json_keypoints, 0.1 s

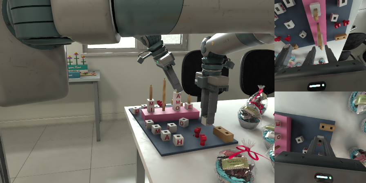R 594 -173 866, 0 0 -100, -26 -97 0, 28. L 625 30 938, 47 -16 -87, 34 94 1, 41. Base. Camera 20 -628 1151, 50 83 -26, 86 -51 0
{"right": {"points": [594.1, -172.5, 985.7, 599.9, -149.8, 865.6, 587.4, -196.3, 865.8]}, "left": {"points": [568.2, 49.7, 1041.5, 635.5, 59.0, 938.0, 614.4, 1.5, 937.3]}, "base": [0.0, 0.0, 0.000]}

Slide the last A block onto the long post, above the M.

{"right": {"points": [623.5, -115.1, 1013.7, 625.9, -105.4, 893.6, 619.9, -125.8, 893.8]}, "left": {"points": [542.9, 30.7, 1080.5, 610.3, 39.6, 977.0, 589.1, -17.7, 976.3]}}
